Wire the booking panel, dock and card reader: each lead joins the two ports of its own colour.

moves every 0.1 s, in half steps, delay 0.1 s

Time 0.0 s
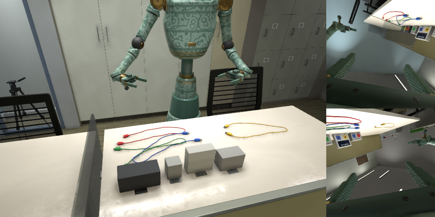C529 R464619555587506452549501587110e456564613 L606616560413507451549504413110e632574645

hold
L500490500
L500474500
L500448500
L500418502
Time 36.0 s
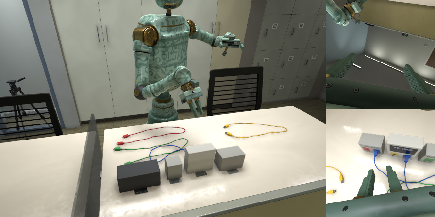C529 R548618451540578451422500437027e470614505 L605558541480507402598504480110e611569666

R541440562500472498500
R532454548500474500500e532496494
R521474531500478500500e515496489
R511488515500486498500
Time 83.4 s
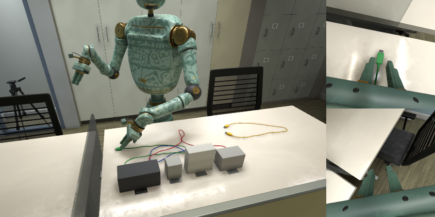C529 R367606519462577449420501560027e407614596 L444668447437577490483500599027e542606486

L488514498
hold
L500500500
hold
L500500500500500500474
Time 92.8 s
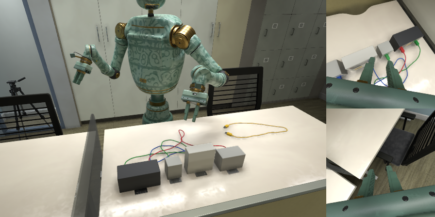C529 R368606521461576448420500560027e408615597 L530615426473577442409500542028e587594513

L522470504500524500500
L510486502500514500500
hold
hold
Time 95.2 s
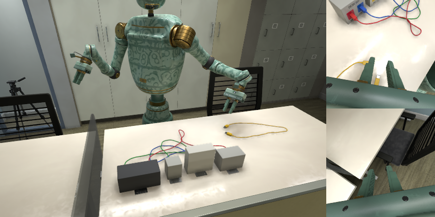C529 R368606521461576448420500560027e408615598 L594640488457581460432500574028e579588570

L556558559503506496500
L551564554503506496500
L541562544503504496500
L524550525503504496500
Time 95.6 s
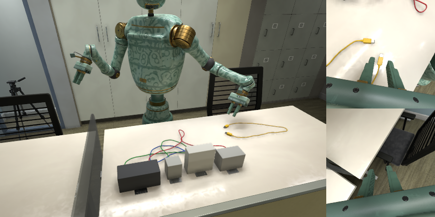C529 R368606521461576448420500560027e408615598 L606653501456582463436500577028e578590569

L509534508
L502516500502502498500
L500504500
hold
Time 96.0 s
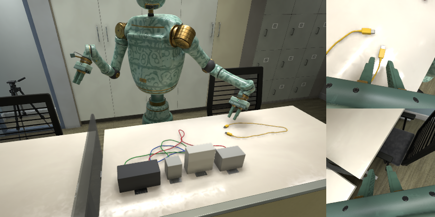C529 R368606521461576448420500560027e408615598 L608659503456583465438500578028e578593565

hold
L487520493
L474540489498500500500
L470546484e474532485
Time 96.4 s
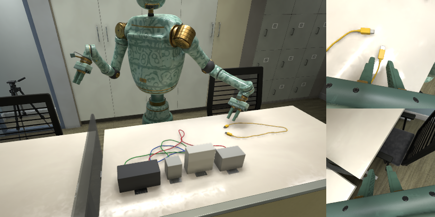C529 R368606521461576448420500560027e408615598 L606663503456583465438500578028e577594565

L477542483e479528482
L484530487e486518485
L491516492e492510490
L496506497
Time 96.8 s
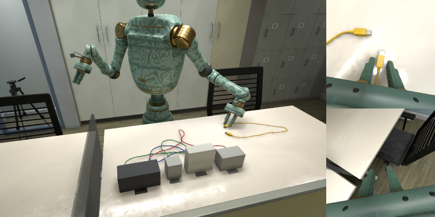C529 R368606521461576448420500560027e408615597 L601671499456583465438500578028e573599561

hold
L500500500
L500500500500500500473
hold
hold
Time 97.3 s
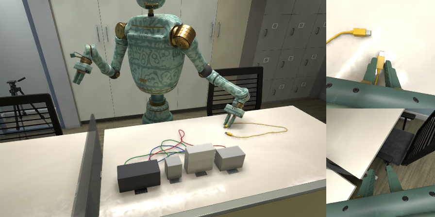C529 R368606521461576448420500560027e408615598 L601671499456583465438500578015e572600561

hold
L500492500
L496478497
L485458485500494500500
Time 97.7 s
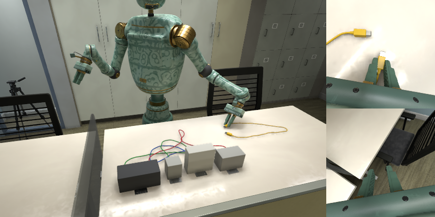C529 R368606521461576448420500560027e408615598 L601670499456583465438500578015e572600561

L468440465500486500500
L452438450500478500500
L442446440500472502500e472508517
L437456433500470502500e468518506
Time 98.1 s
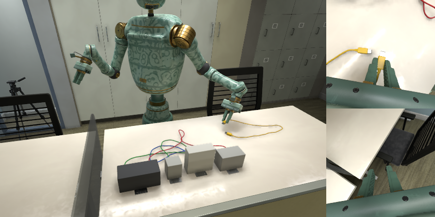C529 R368606521461576448420500560027e408615598 L593658491462583460428501569015e570597567

L434466429500470502500e468522496
L434474427498470502500e466528485
L434478427498470502500e462534477
L434482427500470500500e460538466
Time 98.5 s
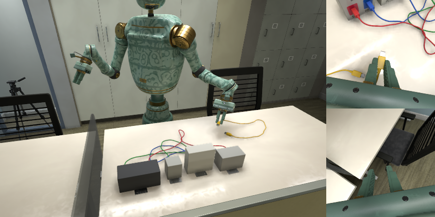C529 R368606521461576448420500560027e408615597 L579651475472583452414500551015e563602567

L435488425500470500500e453540457
L437494425500470500500e445542447
L439500425500468500500e436542441
L439506425500468500500e448534441
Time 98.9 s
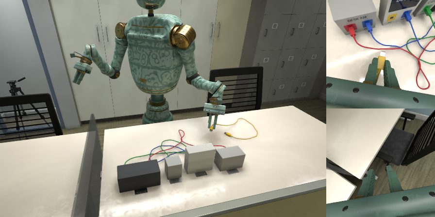C529 R368606521461576448420500560027e408615598 L566649460482583447405500532015e552611557

L441510424500470500500e456526441
L443520422500470500500e447522435
L449532423500470500500e455516437
L460540431500470500500e460512444
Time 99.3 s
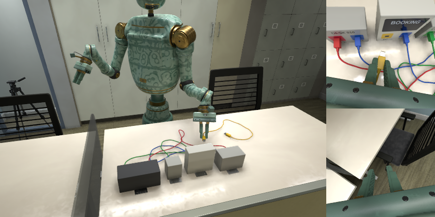C529 R368605521461576448420500560027e408615597 L552651443495583445400500509015e541618543

L476548445500470500500
L489546461500472500500
L498534479500474500500
L503520494500482500500
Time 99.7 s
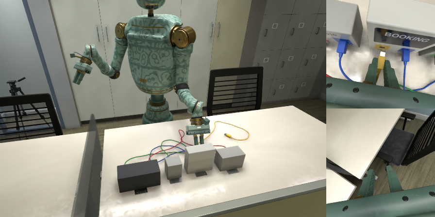C529 R368606521461576448420500560027e408615597 L546661429508583445401500486015e531620531

L504510501
hold
hold
hold
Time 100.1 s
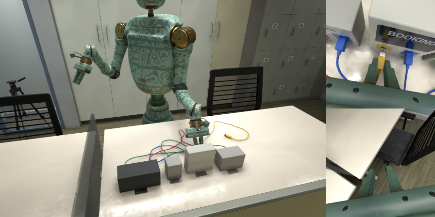C529 R368606521461576448420500560027e408615597 L546664428512583446402500478015e529620530

hold
hold
hold
hold
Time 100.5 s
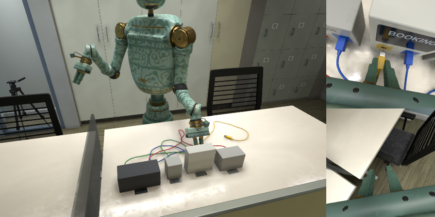C529 R368606521461576448420500560027e408615597 L546664428512583446402500478015e529620530

hold
hold
hold
hold
